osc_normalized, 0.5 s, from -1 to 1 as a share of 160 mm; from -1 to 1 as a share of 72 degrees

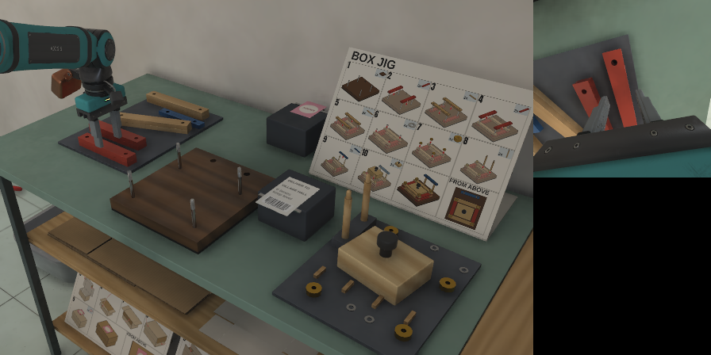R 656 159 58, 1 0 -100, -99 15 -1, 47. Base. Camera -252 -759 730, 74 40 -54, 47 -88 -1

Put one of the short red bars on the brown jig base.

[-0.001, 0.000, -0.069, 0.000, 0.000, 0.000, 0.15, 0.000, 0.000, 0.000]
